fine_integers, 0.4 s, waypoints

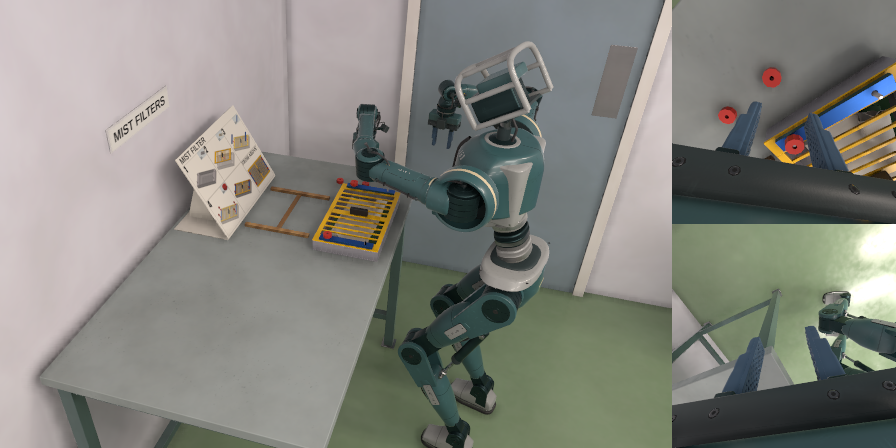R 338 -358 114, 0 0 -100, -100 -7 0, 46. L 507 -74 91, -1 1 -100, -83 56 2, 49. Base. Camera -371 1617 1171, 41 -71 -57, -86 -52 2
33820,-35784,11433,-22939,21420,-37,4627,50713,-7405,9056,14712,-27715,-257,4851,0,0,0

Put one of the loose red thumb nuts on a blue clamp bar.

31125,-41040,11494,-22965,21455,-46,4627,51271,-9670,5237,14873,-27693,-127,4851,1,2,0
